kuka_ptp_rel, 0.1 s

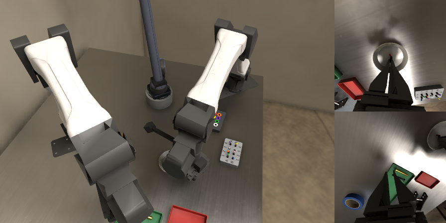R joints 10 11 96 78 90 12, 313 -244 110, -9 -2 -100, 3 100 -2, 16. L joints 53 39 77 64 89 75, 274 -67 16, -1 -2 -100, -36 93 -1, 5. Camera 588 -235 663, -59 27 -76, 42 91 0

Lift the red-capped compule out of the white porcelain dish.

L: PTP_REL {A1 0.00, A2 0.00, A3 0.05, A4 0.00, A5 0.00, A6 0.00}
L: GRIP(0.0)
